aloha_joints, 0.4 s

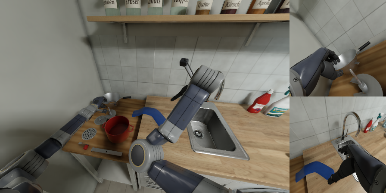R joints -46 75 44 104 -60 -98 28, 547 -162 1205, 39 39 -84, 60 -80 -9, 96, tips 15 -12 123, 21 106 124, 4 106 125, -13 107 122, -28 104 102. L joints 53 61 -82 57 29 -7 36, 738 377 971, 62 -3 -79, -79 -3 -62, 27, tips 14 -26 125, 21 -68 125, 4 -68 125, -12 -68 122, -27 -70 109. Torso joints 630. Base. Camera 122 7 1507, 81 4 -59, 5 -100 0
[0.922, 1.069, -1.425, 0.986, 0.499, -0.115, 0.626, 0.28, 0.014, -0.026, 0.125, 0.021, -0.068, 0.125, 0.004, -0.068, 0.125, -0.012, -0.068, 0.122, -0.027, -0.070, 0.109, -0.807, 1.316, 0.776, 1.823, -1.051, -1.715, 0.490, 1.00, 0.015, -0.012, 0.123, 0.021, 0.106, 0.124, 0.004, 0.106, 0.125, -0.013, 0.107, 0.122, -0.028, 0.104, 0.102, 0.630, 0.000, 0.000, 0.000]

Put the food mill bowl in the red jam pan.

[0.829, 1.097, -1.460, 0.792, 0.517, 0.036, 0.632, 0.29, 0.015, -0.025, 0.125, 0.021, -0.068, 0.126, 0.004, -0.068, 0.125, -0.012, -0.069, 0.122, -0.027, -0.070, 0.109, -0.808, 1.317, 0.776, 1.826, -1.052, -1.717, 0.489, 1.00, 0.015, -0.012, 0.123, 0.021, 0.106, 0.124, 0.004, 0.106, 0.125, -0.013, 0.107, 0.122, -0.028, 0.104, 0.102, 0.630, 0.000, 0.000, 0.000]
